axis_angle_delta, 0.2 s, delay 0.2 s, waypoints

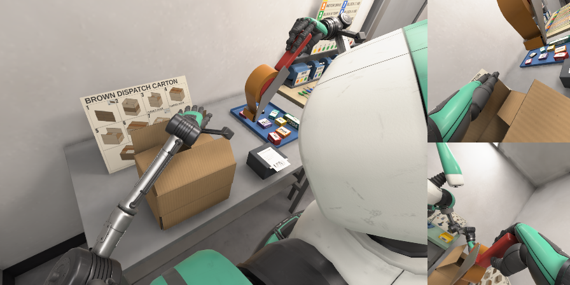R 463 -368 477, 4 76 -65, 0 65 76, 17, tips 15 28 124, 25 59 125, 6 61 126, -10 43 56, -22 41 51. L 510 -57 232, 26 -18 -95, -76 56 -32, 30, tips 55 -104 74, 27 -144 96, 5 -153 102, -18 -145 97, -40 -121 88. Base. Camera 48 226 692, 59 -46 -66, -56 -82 7

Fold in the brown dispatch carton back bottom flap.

right position: -0.1 0.1 0.2; rotation: -0.51 0.86 -0.09 0.2; gripper: 0.2; thumb: 0.4 2.7 -0.9; index: -0.3 -1.1 -0.5; middle: -0.1 -1.4 -0.7; ring: 0.0 0.0 0.0; little: 0.1 0.0 0.0
left position: -3.7 0.1 -1.5; rotation: 0.26 -0.38 -0.89 0.3; gripper: 2.9; thumb: 0.0 0.0 0.1; index: 0.0 0.1 0.1; middle: 0.1 0.1 0.1; ring: 0.0 0.0 0.1; little: -0.1 -0.2 -0.3
base: 0.0 0.0 0.0
